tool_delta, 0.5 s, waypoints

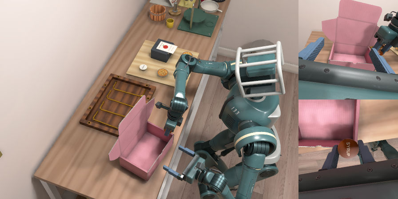R 95 1287 868, -16 99 5, 31 0 95, 46. L 107 1207 668, -81 7 58, 58 5 81, 110. Base. Camera 1436, 0 77 63, 100 0 0

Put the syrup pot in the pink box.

R500500500500500500496 L500500500 B500563455
